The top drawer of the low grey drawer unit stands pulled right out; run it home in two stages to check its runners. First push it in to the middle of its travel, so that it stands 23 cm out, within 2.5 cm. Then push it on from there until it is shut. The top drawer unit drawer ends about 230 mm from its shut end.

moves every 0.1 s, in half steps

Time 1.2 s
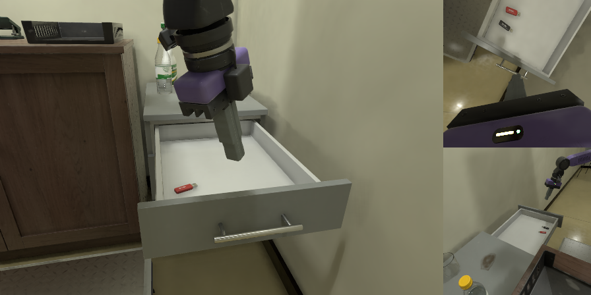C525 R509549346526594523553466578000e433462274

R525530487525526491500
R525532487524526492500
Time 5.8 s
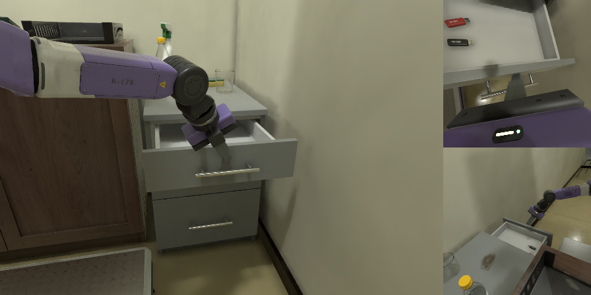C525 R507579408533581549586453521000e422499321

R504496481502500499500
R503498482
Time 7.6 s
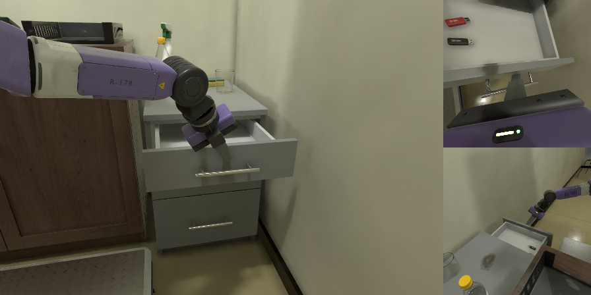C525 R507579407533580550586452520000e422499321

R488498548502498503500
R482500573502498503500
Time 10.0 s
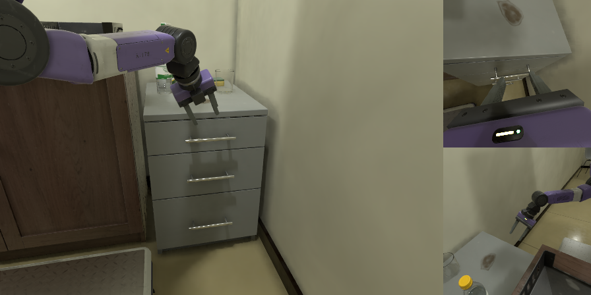C525 R490563447522580556589460522071e430506339

R492452446500500500540
R493464459500500500530
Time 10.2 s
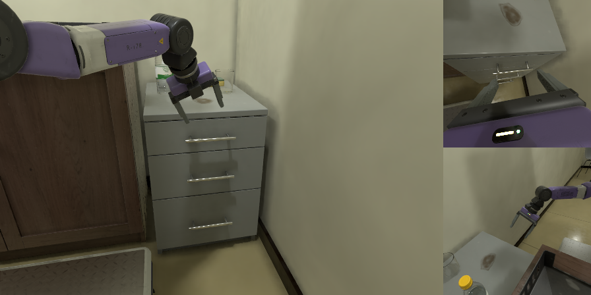C525 R489559442522580556589460522109e427504334

R498476471
R497484480
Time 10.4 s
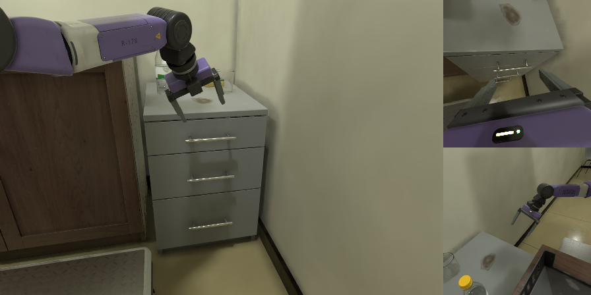C525 R489556439522580556589460522110e425503332

hold
hold
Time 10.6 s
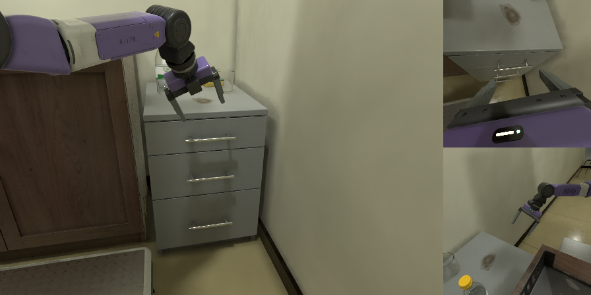C525 R489556438522580556589460522110e424503331

hold
hold
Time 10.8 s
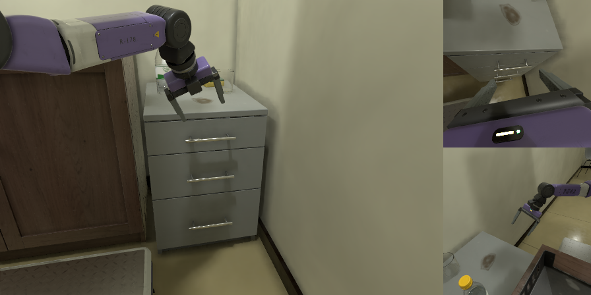C525 R489556438522580556589460522110e424503331

hold
hold
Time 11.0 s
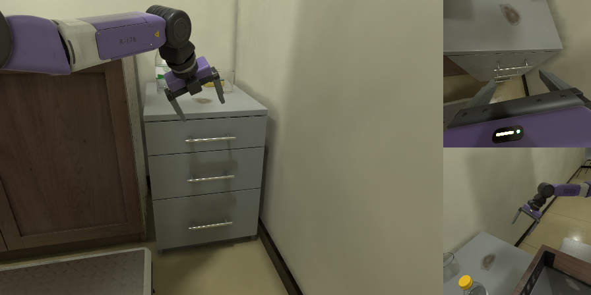C525 R489556438522580556589460522110e424503331

hold
hold
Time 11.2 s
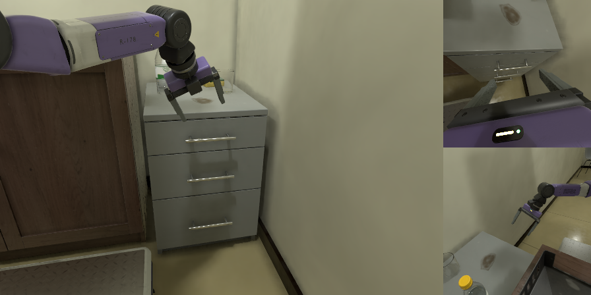C525 R489556438522580556589460522110e424503331

done
